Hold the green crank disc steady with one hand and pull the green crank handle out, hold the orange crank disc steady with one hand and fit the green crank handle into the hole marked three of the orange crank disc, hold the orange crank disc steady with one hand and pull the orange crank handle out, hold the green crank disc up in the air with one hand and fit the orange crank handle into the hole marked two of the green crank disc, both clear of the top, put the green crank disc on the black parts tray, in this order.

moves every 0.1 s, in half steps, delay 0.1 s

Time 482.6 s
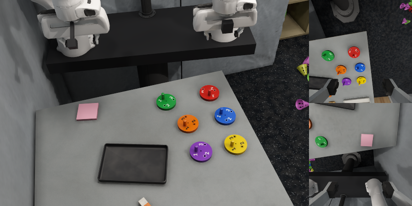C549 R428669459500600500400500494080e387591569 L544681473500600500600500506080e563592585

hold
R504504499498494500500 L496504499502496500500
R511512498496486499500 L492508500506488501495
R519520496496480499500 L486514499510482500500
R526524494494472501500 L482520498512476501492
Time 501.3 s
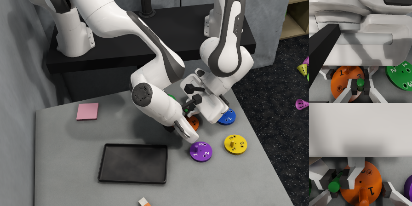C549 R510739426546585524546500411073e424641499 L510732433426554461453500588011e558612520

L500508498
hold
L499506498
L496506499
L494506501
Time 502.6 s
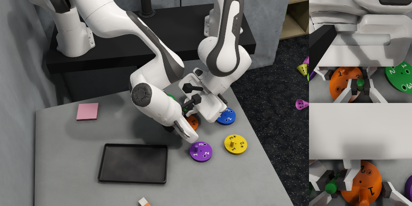C549 R510739426546586524547500412073e424640499 L509732434426554460453500588011e557611520

L501508504
L503506505
L505508503
L507508504
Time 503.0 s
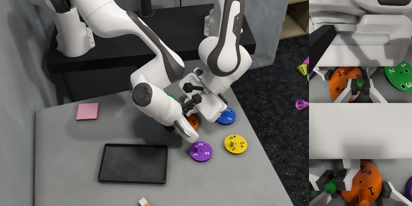C549 R510739427546586524547500412073e424640499 L509732435426554461453500588011e558611520

L508508502
L510508502
L510508500
L513506499
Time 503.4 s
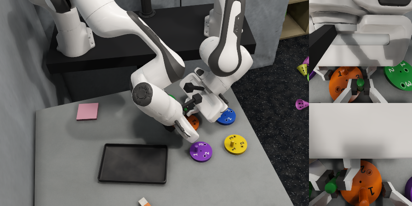C549 R511739427546586524546500411073e424640499 L509732435425554461454500589011e558611520

L515508497
L513508497
L509506496
L508506494
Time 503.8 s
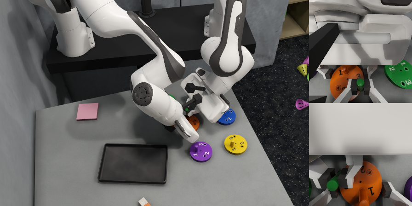C549 R511739427546585524546500411073e424641499 L510732434425554461454499589011e558611520

L508506494
L508506494
L506506493
L503506495
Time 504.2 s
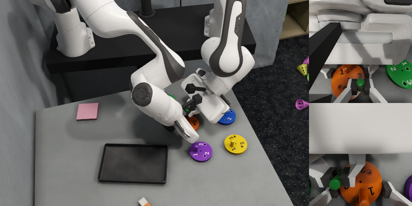C549 R511739426546586524546500411073e424641499 L511732433425554461454499589011e558612520

L501506496
L499506496
L499506496
L497506495
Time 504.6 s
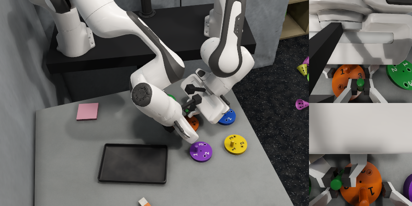C549 R510739426546586524546500411073e424641499 L510732433426554461454499589011e558612520

L497506497
L494506499
L494504499
L492506500
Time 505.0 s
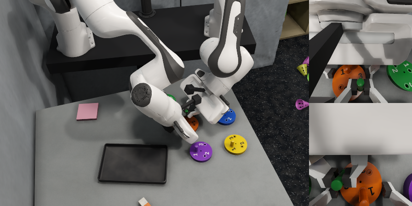C549 R510739426546586524546500411073e424641499 L510732433426555461453500588011e558612520

L490506500
L489504502
L491506504
L491506504
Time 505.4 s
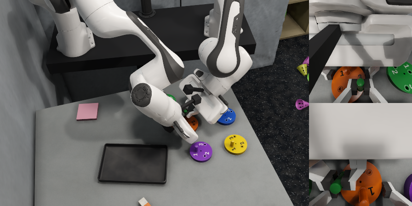C549 R510739426546585524547500411073e424641499 L509732433426555461453500588011e557612519

hold
L495506505
L496506507
hold
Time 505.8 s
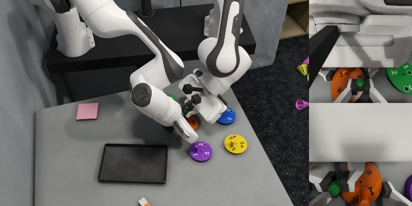C549 R510739426546585524547500412073e424640499 L509732433426555461453500588011e557612520

L494506507
L496506507
L498506508
L500508508
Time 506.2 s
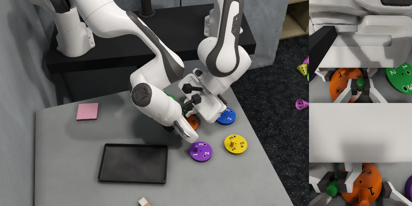C549 R510739426546586524547500412073e424640499 L508732434426554460453501588011e557612520

hold
L501506506
L502506509
hold
L504508507
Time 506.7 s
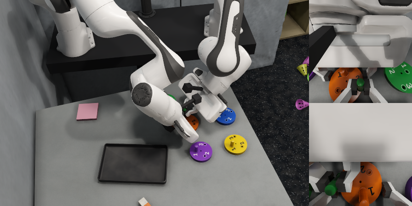C549 R510739427546585524547500412073e424640499 L509732435426554461453500588011e558611520

L505508505
L507508504
hold
L510508502
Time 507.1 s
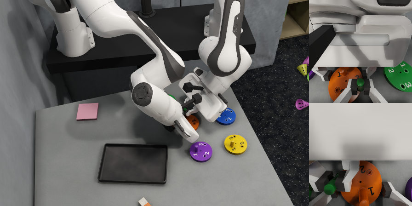C549 R510739427546585524547500412073e424640499 L509732435425554461453500589011e558611520

L512506503
L514508503
L512508501
L513506499
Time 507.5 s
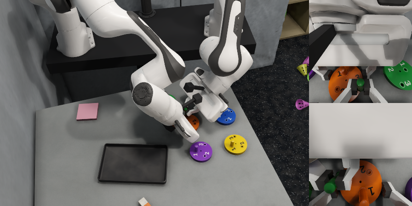C549 R511739427546585524546500411073e424640499 L510732435425553461454500589011e558611520

L515506497
L513506497
L512506495
hold
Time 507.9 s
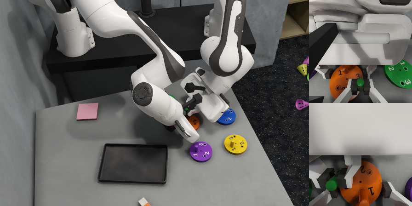C549 R511739427546585524546500411073e424641499 L510732435425554461454499589011e558611520

L512506495
L510506494
L508506494
L506506493
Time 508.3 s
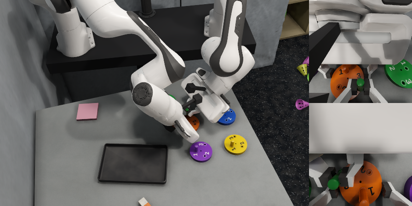C549 R511739426546585524546500411073e424641499 L511732434425554462454499589011e558611520

L506506493
L508504494
L506504493
L502504492
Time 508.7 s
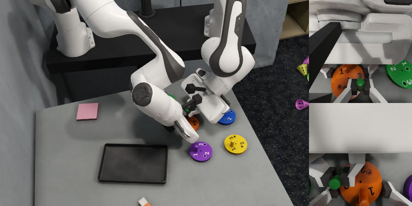C549 R511739426546586523546499411073e424641499 L511732433425554462454499589011e559612520

L499504494
L497504497
L497504497
L496504499
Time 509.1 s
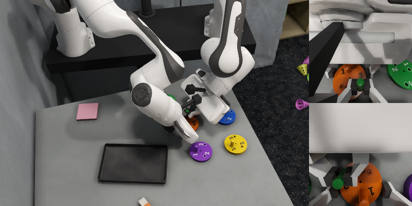C549 R510739426546586524546500411073e424641499 L511732433426555461453500588011e558612520

L494504499
L492504498
L492506500
L491504502
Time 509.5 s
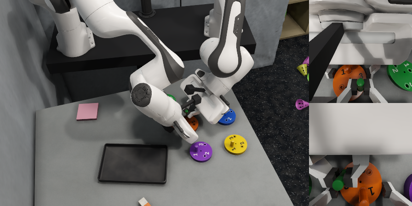C549 R510739426546586524546500411073e424641499 L510732432426555461453500588011e558612519

hold
L489506502
L491506502
L493506504
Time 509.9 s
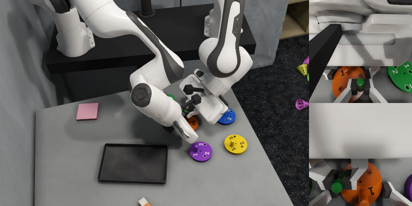C549 R510739426546585524547500412073e424641499 L509732433426555461453500588011e558612519

L493506504
L493504504
L490506506
L494506507
